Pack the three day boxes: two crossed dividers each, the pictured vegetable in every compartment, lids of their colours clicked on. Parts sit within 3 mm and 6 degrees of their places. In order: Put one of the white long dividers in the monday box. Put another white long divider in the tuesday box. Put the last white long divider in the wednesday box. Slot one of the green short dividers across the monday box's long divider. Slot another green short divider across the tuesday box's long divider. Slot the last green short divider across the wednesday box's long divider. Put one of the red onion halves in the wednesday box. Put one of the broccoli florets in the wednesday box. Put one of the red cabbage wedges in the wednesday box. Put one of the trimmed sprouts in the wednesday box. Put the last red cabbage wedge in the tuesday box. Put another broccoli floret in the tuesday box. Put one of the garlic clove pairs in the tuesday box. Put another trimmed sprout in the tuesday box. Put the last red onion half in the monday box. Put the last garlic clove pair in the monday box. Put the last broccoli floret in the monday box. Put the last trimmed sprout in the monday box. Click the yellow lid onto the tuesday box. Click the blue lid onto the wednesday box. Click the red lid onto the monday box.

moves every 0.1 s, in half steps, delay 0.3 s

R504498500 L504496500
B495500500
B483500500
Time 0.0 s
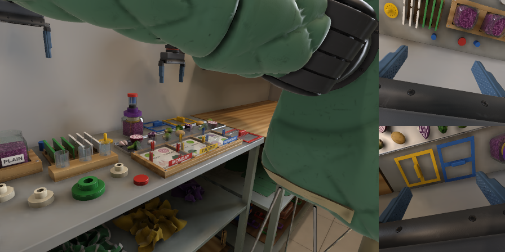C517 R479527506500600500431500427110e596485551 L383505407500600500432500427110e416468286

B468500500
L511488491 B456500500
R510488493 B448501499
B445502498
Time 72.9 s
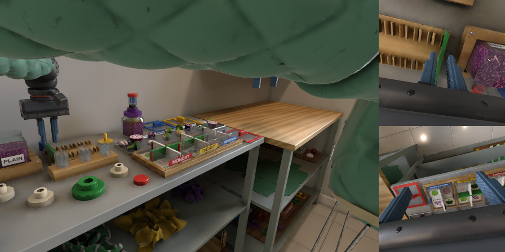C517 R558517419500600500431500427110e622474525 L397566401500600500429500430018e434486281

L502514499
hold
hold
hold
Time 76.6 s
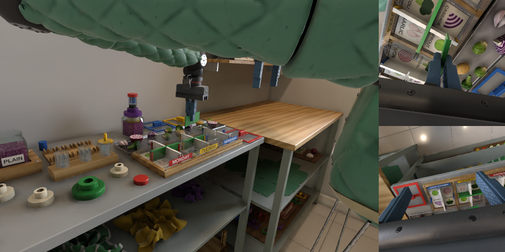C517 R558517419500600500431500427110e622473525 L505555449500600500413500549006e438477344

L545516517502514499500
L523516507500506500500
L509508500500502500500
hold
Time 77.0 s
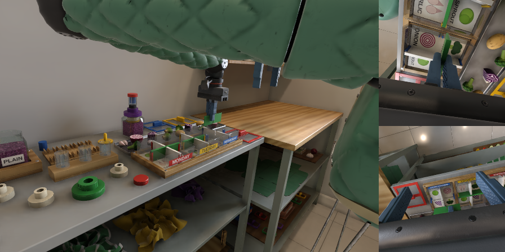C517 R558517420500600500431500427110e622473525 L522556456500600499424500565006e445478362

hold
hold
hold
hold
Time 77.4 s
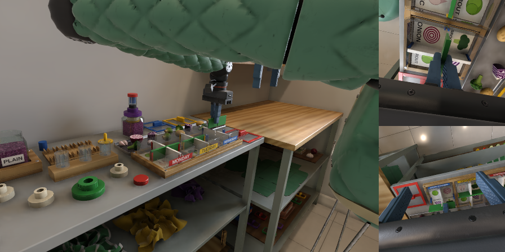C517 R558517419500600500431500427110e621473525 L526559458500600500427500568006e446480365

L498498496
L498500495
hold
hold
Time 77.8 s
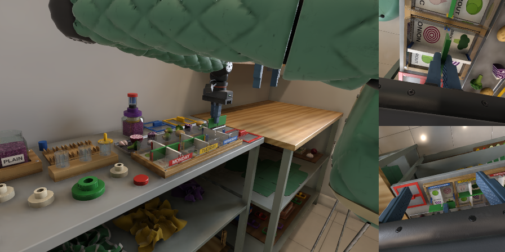C517 R558517420500600500431500427110e622473525 L527559459500600500427500568006e446480365

hold
L499498498
L499504498
L499508498
L499508498
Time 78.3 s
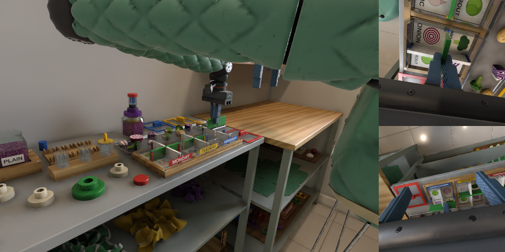C517 R558517420500600500431500427110e622473525 L526559458500600500427500568006e446480365

L501506497
L501506497
L501508497
L501508497
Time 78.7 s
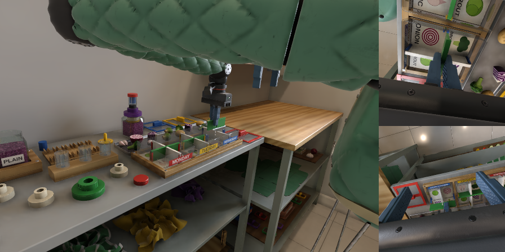C517 R558517420500600500431500427110e622473525 L526561458500600499427500568006e446481365

L501508497
L498508496
L498508496
L501510497
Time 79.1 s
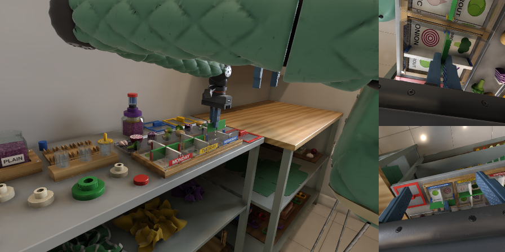C517 R558517420500600500431500427110e622473525 L526564458500600500427500568006e446482365

L501510497
L501508497
L501508497
L500508496
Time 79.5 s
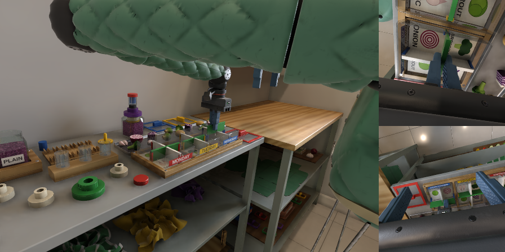C517 R558517420500600500431500427110e622473525 L526566458500600500427500568006e446484365

L498508496
L499506498
L501506497
L501506497
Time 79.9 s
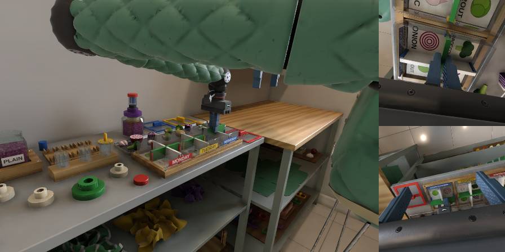C517 R558517420500600500431500427110e622473525 L526569458500600499427500568006e446486366

L501508497
L501508497
L501508497
L501508497
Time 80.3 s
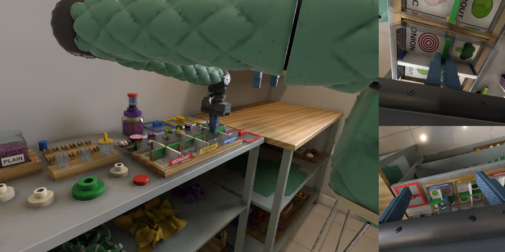C517 R558517420500600500431500427110e622473525 L526571458500600500427500568006e446487366

hold
L499500498
hold
hold
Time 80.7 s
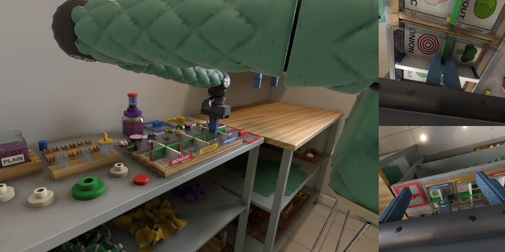C517 R558517420500600500431500427110e622473525 L526573458500600499427500568006e446488366

L501498497502500499512
Le500502500
L501496497500500500500
hold
hold
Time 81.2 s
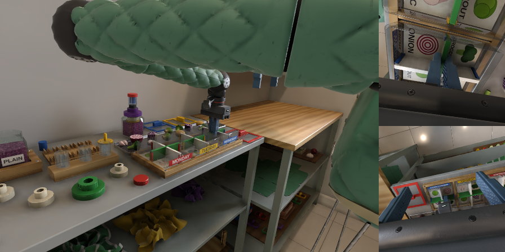C517 R558517420500600500431500427110e622473525 L526573458500600500427500568006e446489366

hold
L500476496
L500454500500502500500
L503446527500512500500
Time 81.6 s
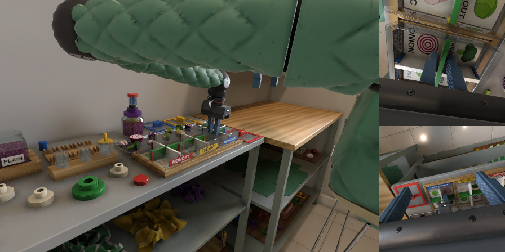C517 R558517420500600500431500427110e622473525 L526573458500600500427500568018e446488366

L506450559500522500500
L508470584500530500500e534496562
L510486603500534500500e545504577
L513496608500536500500e551514582
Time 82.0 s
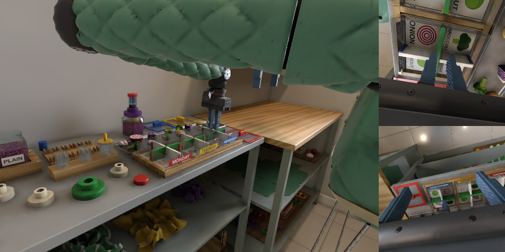C517 R558517419500600500431500427110e622473525 L526566461500600500430500571018e447484367

L511498609502536499500e555518581
L510500607502536499500
L511500604503534501500
L510508592503530501500
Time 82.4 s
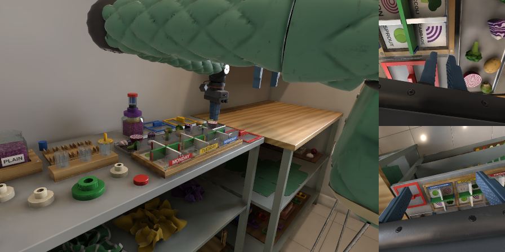C517 R558517420500600500431500427110e622473525 L529562485500600499452501588018e456483382

L507518576503526501500e552530558
L503524547503520501500e537526540
L503522523503512501500
L501514506
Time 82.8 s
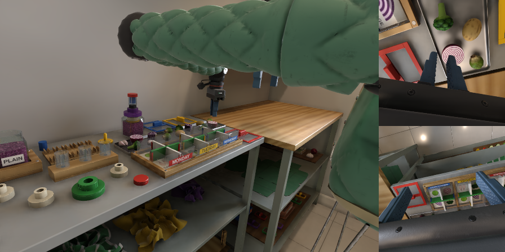C517 R558517420500600500431500427110e621473525 L531564507500600499474501597018e468487397

hold
L498498496500500500500
hold
L501498497500502500539
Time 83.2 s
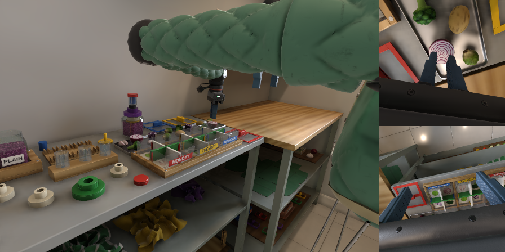C517 R558517420500600500431500427110e621473525 L531568512500600500482500598018e472490402

L501500497500516500500
L501504497500530500500
L501508497500534500500
L501508497502536499500
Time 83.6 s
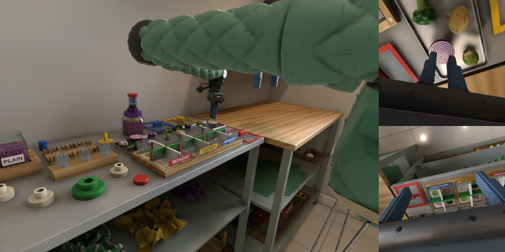C517 R558517420500600500431500427110e621473525 L531568512500600500483500598019e472490402

L501508497502536499500e508510508
L500506496500536500500e508510508
L501506497500536500500
L501510497500532500500
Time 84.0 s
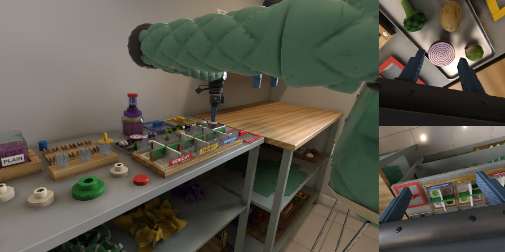C517 R558517420500600500431500427110e621473525 L531571512500600500510500599057e472492402

L499508498500520500500
L500512496
L500508496
hold
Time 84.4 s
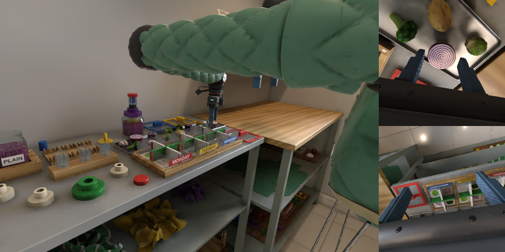C517 R558517420500600500431500427110e621473525 L531573512500600500533500594057e473493403

hold
hold
L501496497500500500486
hold
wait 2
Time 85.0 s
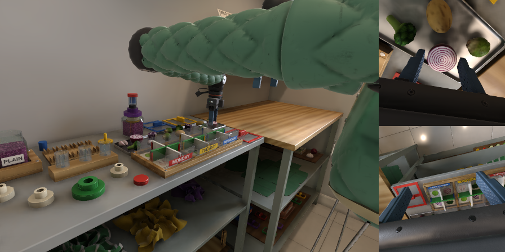C517 R558517420500600500431500427110e621473525 L531575512500600499536500593057e473494403

hold
hold
L499486498
L499466498
L500440491502494499500e497474499
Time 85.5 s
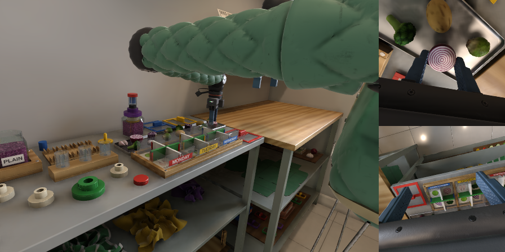C517 R558517420500600500431500427110e621473525 L531575512500600499536501593045e473494403

L501416482500488500500e492460491
L500416461500482500500e482462479
L499438433500478500500e466472462
L498468411500478500500e456488449
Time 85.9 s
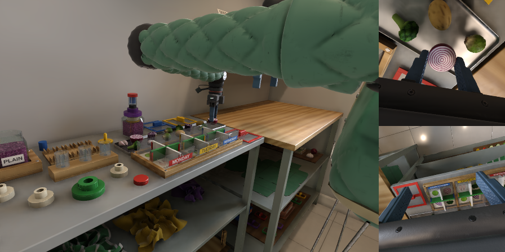C517 R558517420500600500431500427110e621473525 L531569512500600500534500594045e472491402

L497480403500478500500e454490444
L500498395498478501500e455502443
L501496397498478501500e456498441
L501498397500478500500e458502440
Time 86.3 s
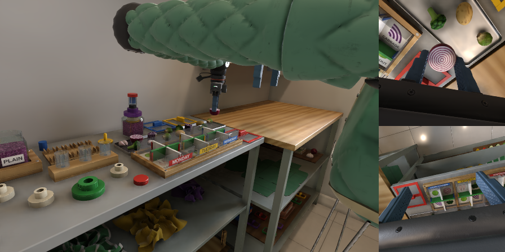C517 R558517420500600500431500427110e621473525 L531555499500600500520500598045e464481393

L499498398500478500500e459500437
L498498396497478499500e461500436
L500500395497478499500e467500440
L500506406499480498500
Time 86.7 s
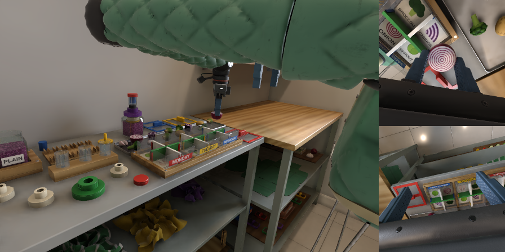C517 R558517420500600500431500427110e621473525 L531555478500600501503499600045e454480379

L500518426500484500500
L500534450498488501500
L500550476
L501554493
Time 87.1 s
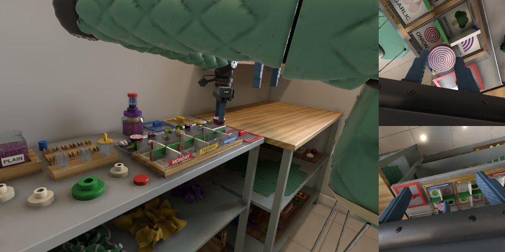C517 R558517419500600500431500427110e622473525 L531556456500600500487500599045e447478365

L501548497
L501538497
L500524496
L501512497e502512504
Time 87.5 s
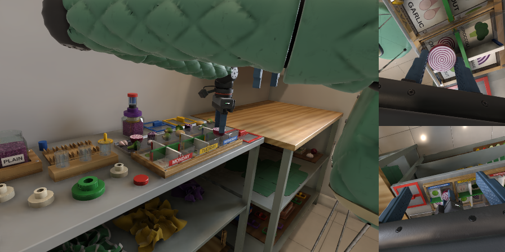C517 R558517420500600500431500427110e622473525 L531565450500600500482500598045e445484363

L501504497e502502504
Le501504502
hold
hold
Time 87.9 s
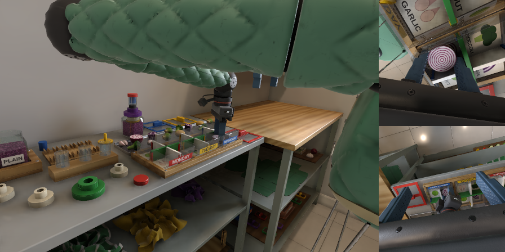C517 R558517419500600500431500427110e622473525 L531572450500600499482501598045e445488363

L499496498502500499503
hold
L501492497500500500500
L501484497
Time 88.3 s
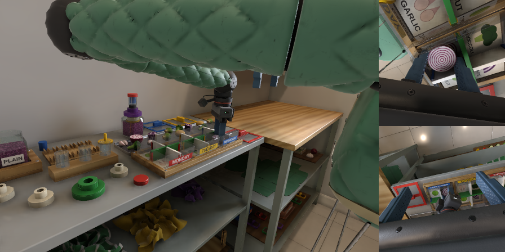C517 R558517420500600500431500427110e622473525 L531572450500600499482500598045e445488363

L501482497
hold
hold
hold
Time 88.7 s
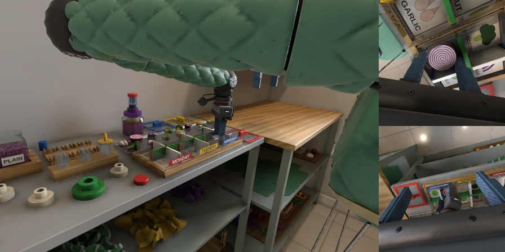C517 R558517419500600500431500427110e622473525 L531571450500600500482500598048e445487363

L501472497500500500496
L499450503500498500500
L493446525500492500500
L488460553500486500500e514482527
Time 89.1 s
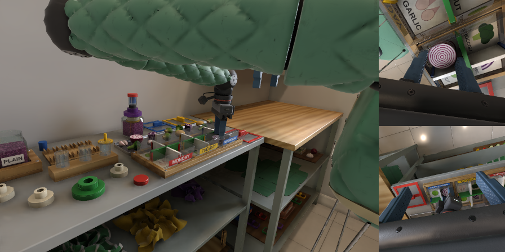C517 R558517420500600500431500427110e622473525 L531570450500600500482500598048e445486363

L483474582500480500500
L479490597500476500500
L476496604500474500500
L475498607501474502500e537512565
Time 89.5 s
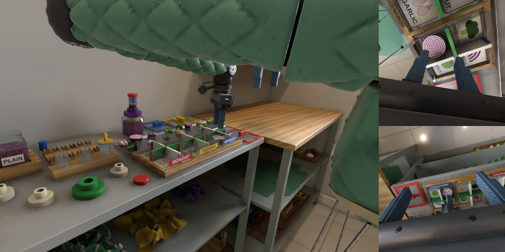C517 R558517419500600500431500427110e622473525 L530561454500600500478500598044e446481365

L476500604503476501500e539514564
L478504599503476501500e541522563
L482520582503478501500e537526554
L486534563503482501500
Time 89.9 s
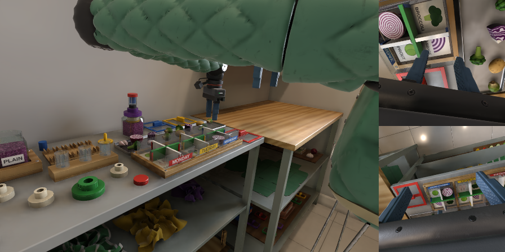C517 R558517420500600500431500427110e622473525 L524559479500600499459501591044e453482378

L491536534503488501500
L495530513500492500500
L500516500500496500500
hold
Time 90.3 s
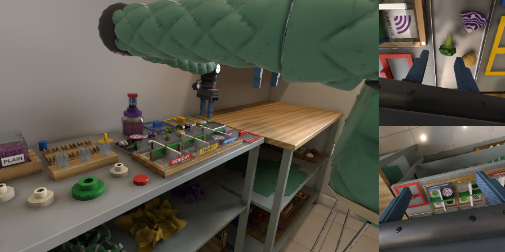C517 R558517420500600500431500427110e621473525 L520564497500600499445501583044e460485388

hold
hold
L501518497502500499506
L502540499502498499500
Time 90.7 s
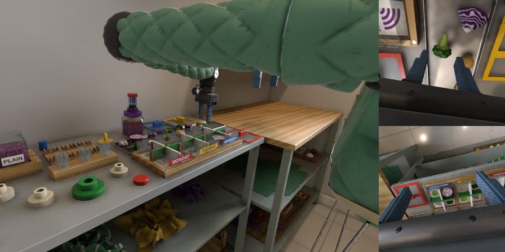C517 R558517419500600500431500427110e621473525 L520568499500600499442501581044e461488390

L502542499
L501530497
L500514496
hold
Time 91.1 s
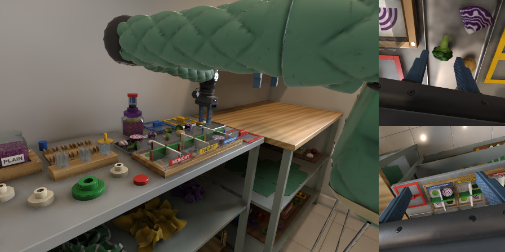C517 R558517420500600500431500427110e621473525 L520573500501600500441500581048e462491390

hold
hold
hold
hold
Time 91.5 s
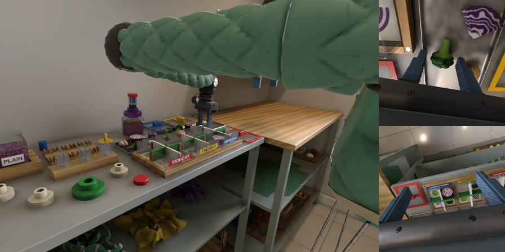C517 R558517420500600500431500427110e621473525 L520577499501600500441500581050e462494390

L501496497500500500483
L501496497
hold
hold
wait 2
